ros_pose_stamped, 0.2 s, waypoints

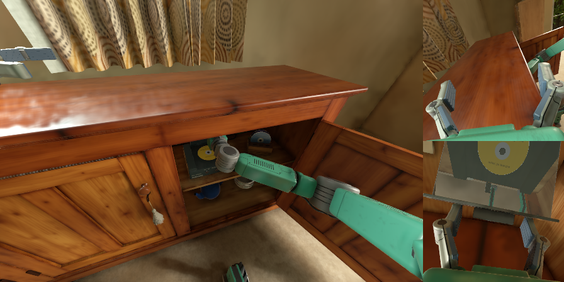R 670 -142 249, 100 7 0, -7 100 0, 90. L 515 233 558, 19 -98 -7, -98 -19 -8, 116. Base. Camera 123 -19 607, 76 -19 -62, -24 -97 0
right_pose: {position: {x: 0.6703, y: -0.1415, z: 0.2486}, orientation: {x: -0.025, y: 0.706, z: 0.025, w: 0.707}}
right_gripper: {position: 0.0902}
left_pose: {position: {x: 0.5150, y: 0.2333, z: 0.5578}, orientation: {x: 0.547, y: -0.485, z: 0.544, w: 0.412}}
left_gripper: {position: 0.1160}
base: {forward: 0.0000, left: 0.0000, turn_left: 0.000}

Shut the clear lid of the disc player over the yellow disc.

right_pose: {position: {x: 0.6398, y: -0.1445, z: 0.1957}, orientation: {x: -0.025, y: 0.770, z: 0.023, w: 0.637}}
right_gripper: {position: 0.0900}
left_pose: {position: {x: 0.5179, y: 0.2330, z: 0.5563}, orientation: {x: 0.548, y: -0.485, z: 0.543, w: 0.413}}
base: {forward: -0.0001, left: 0.0000, turn_left: 0.000}
